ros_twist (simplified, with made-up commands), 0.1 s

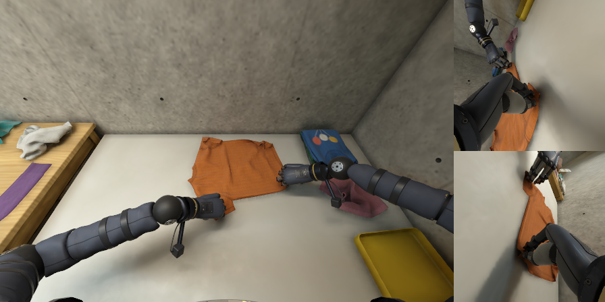R 502 -234 27, 37 7 -93, -2 100 7, 0, tips 15 39 125, 21 52 126, 6 53 127, -13 47 122, -28 49 109. L 382 40 26, 38 -4 -92, -7 100 -7, 0, tips 16 -40 125, 22 -55 127, 6 -51 127, -13 -47 122, -27 -49 109. Base. Head 0 49. Camera 129 0 648, 66 0 -75, 0 -100 0

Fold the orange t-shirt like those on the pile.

right_twist: {linear: {x: -0.067, y: -0.021, z: -0.006}, angular: {x: 0.00, y: -0.01, z: -0.18}}
right_gripper: {position: 0.000}
right_thumb: {thumb_x: 0.000, thumb_y: 0.000, thumb_z: 0.000}
right_index: {index_x: 0.000, index_y: 0.000, index_z: 0.000}
right_middle: {middle_x: 0.000, middle_y: 0.000, middle_z: 0.000}
right_ring: {ring_x: 0.000, ring_y: 0.000, ring_z: 0.000}
right_little: {little_x: 0.000, little_y: 0.000, little_z: 0.000}
left_twist: {linear: {x: -0.012, y: 0.000, z: -0.001}, angular: {x: 0.00, y: 0.00, z: -0.11}}
left_gripper: {position: 0.000}
left_thumb: {thumb_x: 0.000, thumb_y: 0.000, thumb_z: 0.000}
left_index: {index_x: 0.000, index_y: 0.000, index_z: 0.000}
left_middle: {middle_x: 0.000, middle_y: 0.000, middle_z: 0.000}
left_ring: {ring_x: 0.000, ring_y: 0.000, ring_z: 0.000}
left_little: {little_x: 0.000, little_y: 0.000, little_z: 0.000}
cmd_vel: {linear: {x: 0.000, y: 0.000}, angular: {z: 0.00}}
head: {pan: 0.00, tilt: 0.00}
